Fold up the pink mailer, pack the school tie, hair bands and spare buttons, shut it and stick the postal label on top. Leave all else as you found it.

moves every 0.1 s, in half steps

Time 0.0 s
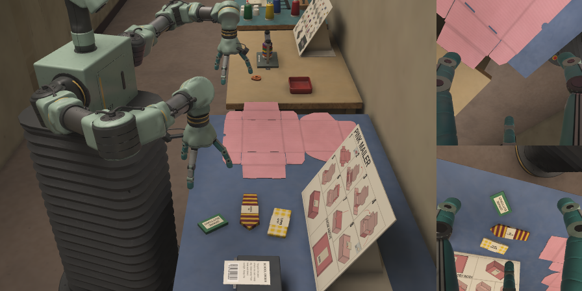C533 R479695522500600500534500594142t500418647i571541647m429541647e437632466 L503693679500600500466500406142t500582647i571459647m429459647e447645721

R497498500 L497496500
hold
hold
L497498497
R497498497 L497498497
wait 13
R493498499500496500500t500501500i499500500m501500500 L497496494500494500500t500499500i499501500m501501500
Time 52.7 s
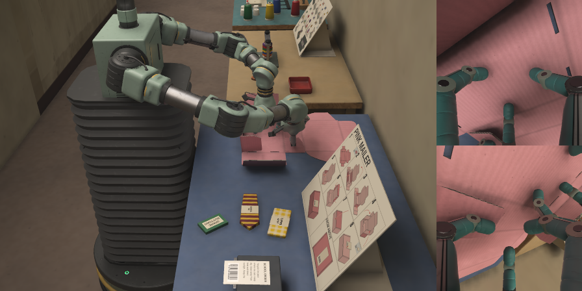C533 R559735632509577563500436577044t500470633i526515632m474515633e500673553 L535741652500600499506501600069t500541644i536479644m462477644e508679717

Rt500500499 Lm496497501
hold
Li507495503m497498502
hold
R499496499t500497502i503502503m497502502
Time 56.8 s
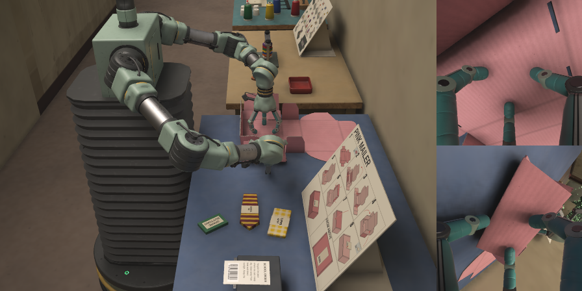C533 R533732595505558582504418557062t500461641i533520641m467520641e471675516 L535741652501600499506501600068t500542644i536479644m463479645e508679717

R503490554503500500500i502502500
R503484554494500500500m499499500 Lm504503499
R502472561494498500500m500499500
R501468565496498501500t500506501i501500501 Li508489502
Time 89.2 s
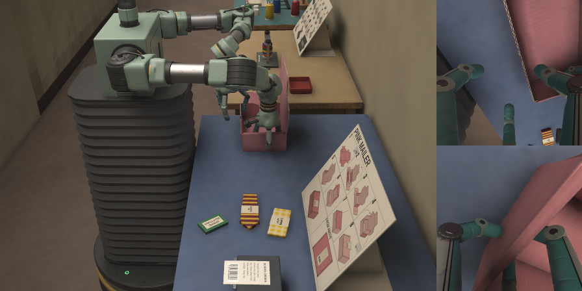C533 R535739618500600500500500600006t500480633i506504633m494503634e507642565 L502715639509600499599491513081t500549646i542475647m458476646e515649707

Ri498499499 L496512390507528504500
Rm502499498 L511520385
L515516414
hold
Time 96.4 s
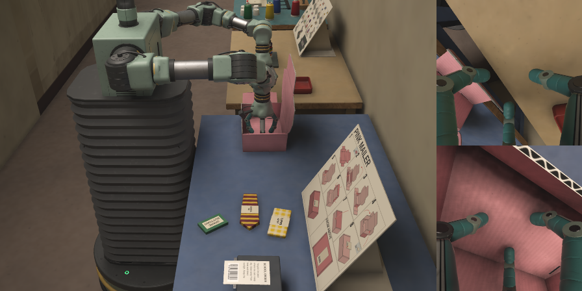C533 R532741642500600501503499600068t500458645i536521644m464521644e510647584 L539731724499597478503522597062t500539641i534481641m467480641e477660768

L503548491
L501538476
Rt500502500i500503502 L498524448497500500500
Rm497502501 L496516424493500501500
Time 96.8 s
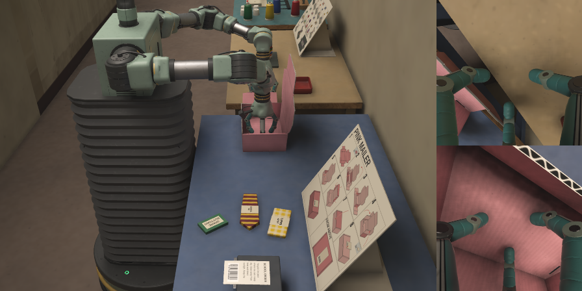C533 R532741642500600500503500600068t500458645i536521644m464521644e510647584 L539737720499597477503523597062t500539641i534481641m467480641e478664766

L498512408489500500500
L498510411486500500500
Ri500504501 L498504436477500500500
L498492462466500500500
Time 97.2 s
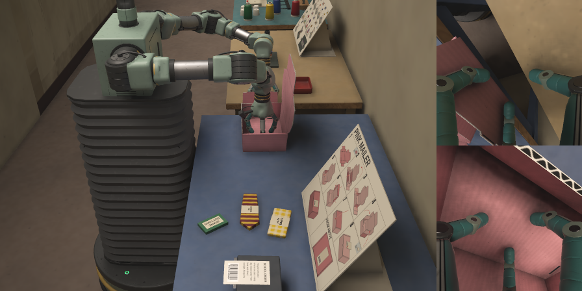C533 R532741642500600501503499600068t500458644i536521644m464521644e510647584 L538739706499595468503532595062t500539641i534481641m466481641e482668762

L498486482456500502500
Rm497502501 L498482487452500501500
L500480486452500501500
L501480482452500501500m500499499
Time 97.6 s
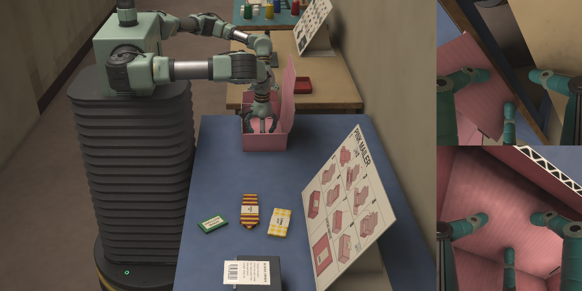C533 R532741642500600500503500600068t500458644i536521644m464521644e510647584 L538736703498583444502556583061t500539641i534481641m467482641e477671765

Ri501504502 L500480480452500501500
L500482480452500501500m499498500
L500486477455500501500i500498501
Rt500501500 L500490472460500500500m499497501
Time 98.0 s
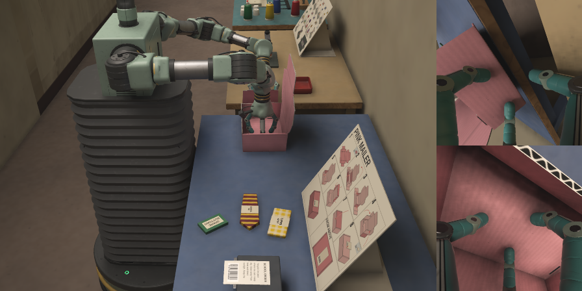C533 R532741642500600501503499600068t500458644i536521644m464521644e510647584 L538733700497565424502576565061t500539641i534482641m467482640e475676765

L500494460472500500500i500497501
L498496451483500500500m498497501
L498492445497500500500
L498486445506500500500
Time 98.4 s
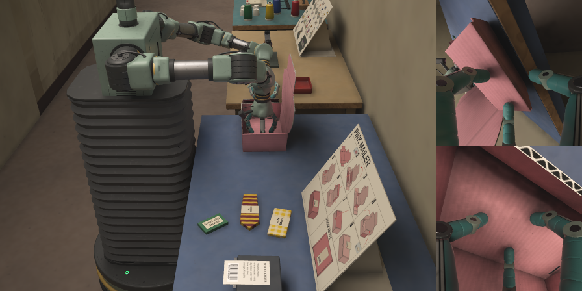C533 R532741642500600501503499600068t500458644i536521644m464521644e510647584 L538731693497557418502582557063t500539641i533480641m466479641e475680763

L498476448510500501500
Rm496502502 L498468453
L498464448501500501500m500501500
Rt500501501 L499462438496500499500i501501500
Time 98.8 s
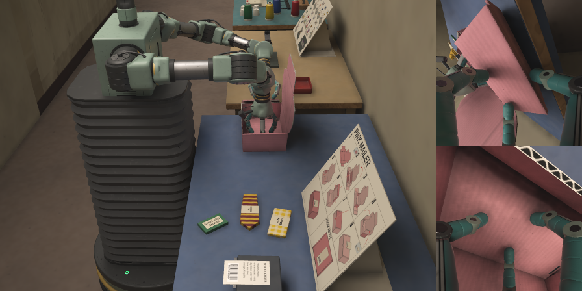C533 R532741642500600501503499600068t500458644i536521644m464521644e510647584 L538726685497559420502581559065t500541642i534479641m465479641e477679762

L498468428494500500500t500498499
Rt500502501 L498478428
L498496445500500500500i500502499m501501500
Rm496503501 L498512465506500500500t500498500
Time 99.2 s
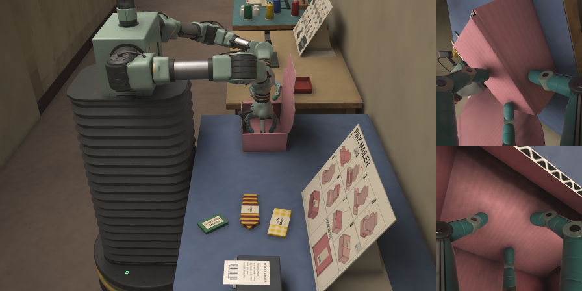C533 R532741642500600501503499600068t500458644i536521644m464521644e510647584 L538723674497558419502581558063t500539640i534480641m466479641e480680759

L500524483511500500500
L498532484517500500500
L498530484525500500500t500500501m501502500
L498524482531500500500
